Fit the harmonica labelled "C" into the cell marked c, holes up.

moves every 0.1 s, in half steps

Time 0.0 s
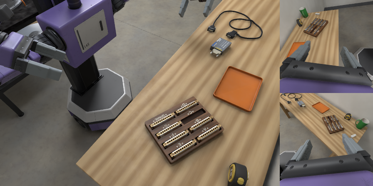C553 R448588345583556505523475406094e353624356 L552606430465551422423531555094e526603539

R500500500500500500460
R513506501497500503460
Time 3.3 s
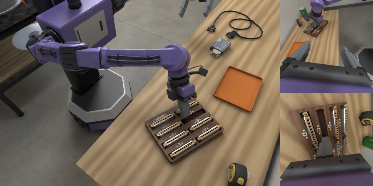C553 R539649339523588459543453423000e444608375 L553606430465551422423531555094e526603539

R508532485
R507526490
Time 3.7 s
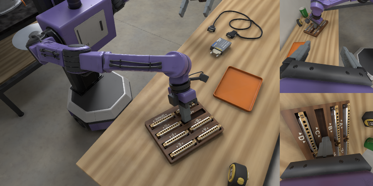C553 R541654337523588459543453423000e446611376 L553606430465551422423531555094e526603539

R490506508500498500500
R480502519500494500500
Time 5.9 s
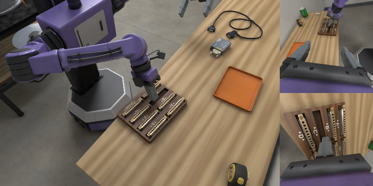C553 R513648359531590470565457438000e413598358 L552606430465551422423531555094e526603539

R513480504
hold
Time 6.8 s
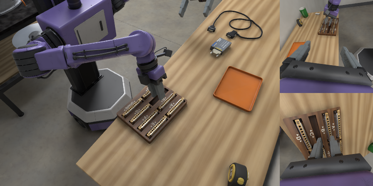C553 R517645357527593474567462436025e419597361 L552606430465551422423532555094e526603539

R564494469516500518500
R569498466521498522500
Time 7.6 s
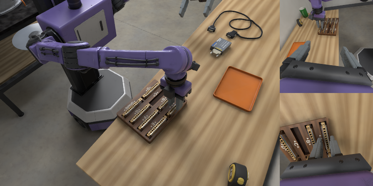C553 R531650350510599492573487432025e446608377 L553606430465551422423531555094e526603539

R501518499
hold
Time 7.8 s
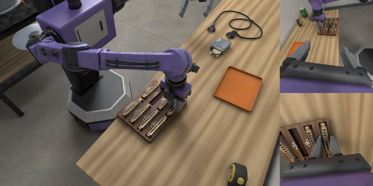C553 R532652350510599492573487433025e446609376 L552606430465551422423531555094e526603539

hold
hold
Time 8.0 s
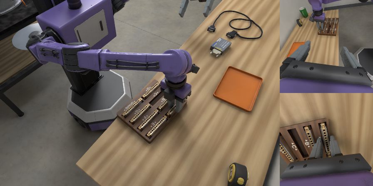C553 R532653350510599491573487433025e445609376 L553606430465551422423531555094e526603539

R500500500500500500475
hold
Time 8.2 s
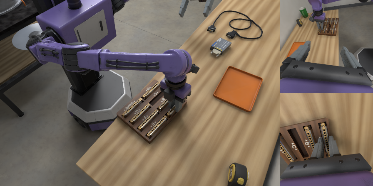C553 R532653350510599491573486432016e445609376 L553606430465551422423531555094e526603539

hold
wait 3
R500492500
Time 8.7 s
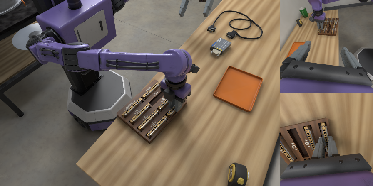C553 R532653350510599491573486432016e445609376 L553606430465551422423531555094e526603539

R500482500
R499466501
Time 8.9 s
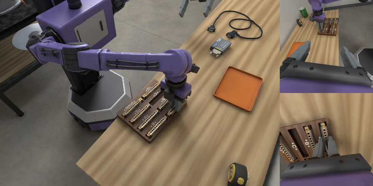C553 R532652350510599492573487433016e446609377 L553606430465551422423531555094e526603539

R496454504
R485450513501500499500
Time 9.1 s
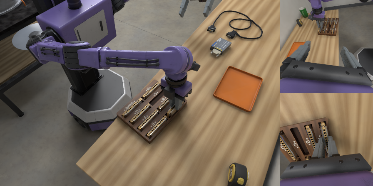C553 R532650350510599492572487432016e446608378 L553606430465551422423531555094e526603539

R470452527
R451464542503500497500
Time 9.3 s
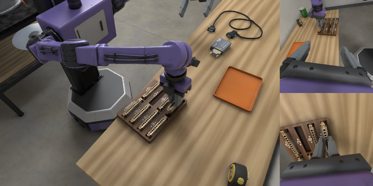C553 R530645352511599492572486432016e444605377 L553606430465551422423531555094e526603539

R439478555503500497500
R435492560506500497500
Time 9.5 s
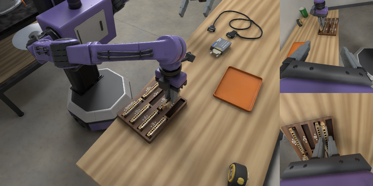C553 R527643354511599492572486432016e437601372 L553606430465551422423531555094e526603539

R438502557
R451514545504500498500
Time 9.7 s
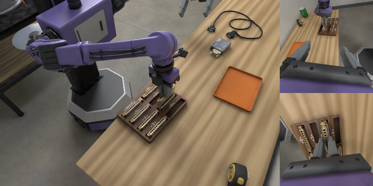C553 R521643360513599493572486432016e431599368 L552606430465551422423531555094e526603539

R465524533
R480528519
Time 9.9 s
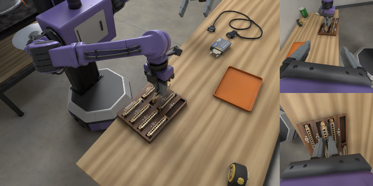C553 R518644362513599493572486432016e427598365 L552606430465551422423531555094e526603539

R491526510
hold
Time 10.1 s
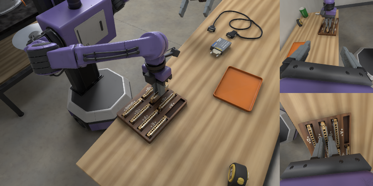C553 R517646364513599494572486432016e426599364 L553606430465551422423531555094e526603539

R499508501501500499500
hold
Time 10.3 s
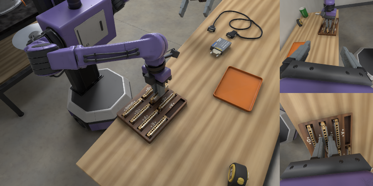C553 R517647364513599494572486432016e426599364 L553606430465551422423531555094e526603539

hold
hold
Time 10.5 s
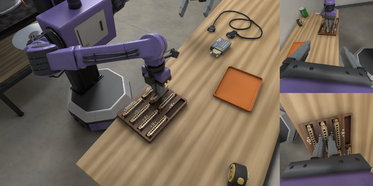C553 R517647364514599494572486432016e426600363 L553606430465551422423531555094e526603539

R500500500
R500502500
R500504500501500499500
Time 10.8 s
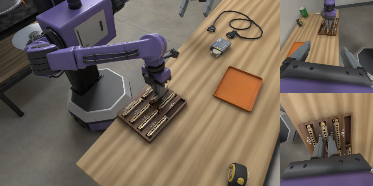C553 R517648364514599494572486432016e426600363 L553606430465551422423531555094e526603539

R499506499
R499506499
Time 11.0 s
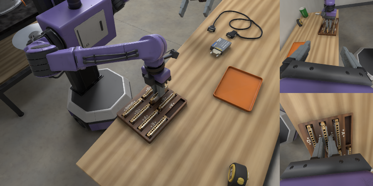C553 R517648364514599495572486432016e425600363 L553606430465551422423531555094e526603539

R499506499
R499506499
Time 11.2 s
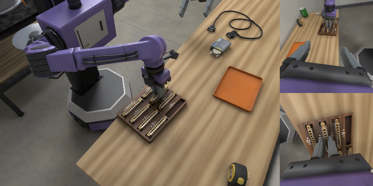C553 R517649364514599495572486432016e425600363 L553606430465551422423531555094e526603539

R499508499
R499508499
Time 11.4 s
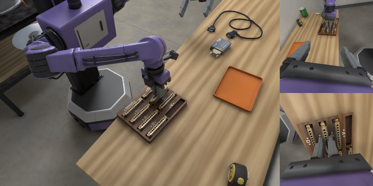C553 R516649364514599495572486432016e425600362 L553606430465551422423531555094e526603539

R500510500499500501500
R501510501497500503500
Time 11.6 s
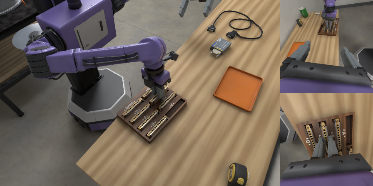C553 R516650364514599495572486432016e425601362 L553606430465551422423531555094e526603539

R501512501496500504500
R501512501493500505500
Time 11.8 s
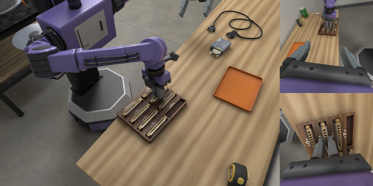C553 R517651364513599494572486432016e426601363 L553606430465551422423531555094e526603539

R500510500
R500508500
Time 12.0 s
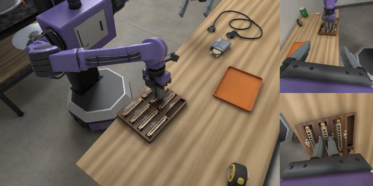C553 R517652364512599492572486432016e426601363 L553606430465551422423531555094e526603539

R500506500
hold
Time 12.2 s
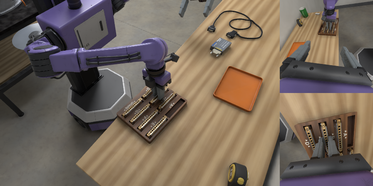C553 R517652364512599492572486432016e426601363 L553606430465551422423531555094e526603539

hold
hold
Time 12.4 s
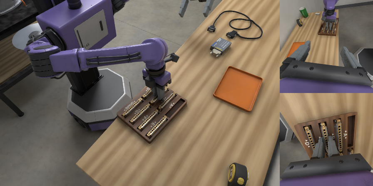C553 R517653364512599492572486432016e427601363 L553606430465551422423531555094e526603539

R499500501500500500512
hold
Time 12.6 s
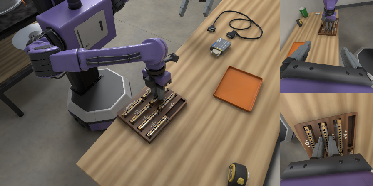C553 R517653364512599491572486432028e427601363 L553606430465551422423531555094e526603539

hold
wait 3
R500490500
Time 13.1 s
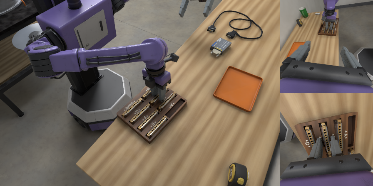C553 R517653364512599492572486432028e426601363 L553606430465551422423531555094e526603539

R497478500
R487464502497500497500
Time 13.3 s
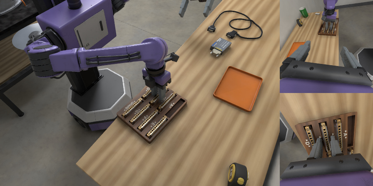C553 R517652364512599492572486432028e426600363 L553606430465551422423531555094e526603539

R472456507494500495500
R445458512487500488500
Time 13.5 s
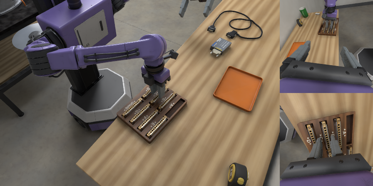C553 R515649365513599490572484433028e425599363 L553606430465551422423531555094e526603539

R420468519481500483500
R403484523479500478500
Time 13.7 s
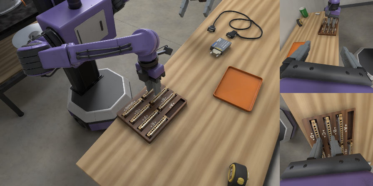C553 R512646365515598488572480433028e418597361 L553606430465551422423531555094e526603539

R397498528478500477500
R406514526479500478500
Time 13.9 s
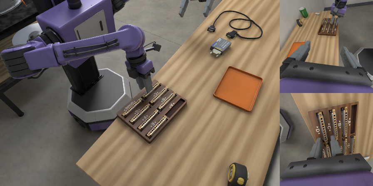C553 R502645368523595480570470435028e409596358 L552606430465551422423531555094e526603539

R420526522481500483500
R443534515487500488500
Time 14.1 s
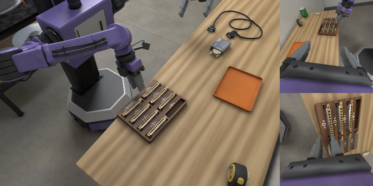C553 R496646370528593475568462437028e401596356 L552606430465551422423531555094e526603539

R461534510
R479526505
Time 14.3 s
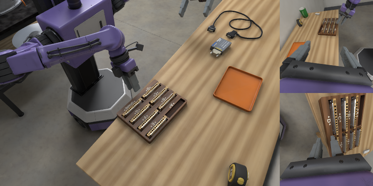C553 R492649371531591472567458438028e397598354 L552606430465551422423531555094e526603539

hold
hold
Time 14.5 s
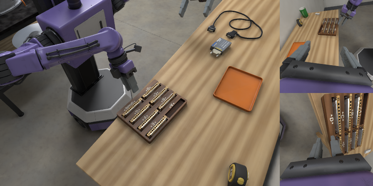C553 R491650371531591472566458438028e396598354 L553606430465551422423531555094e526603539

hold
hold
R500506500
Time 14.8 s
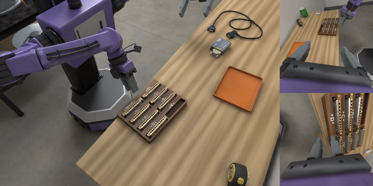C553 R491651371531591472566458438028e396598354 L553606430465551422423531555094e526603539

R500514500
R500522500
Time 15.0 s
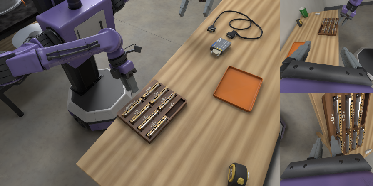C553 R491651371531591472567458438028e396598354 L552606430465551422423531555094e526603539

R501528499
R505528494
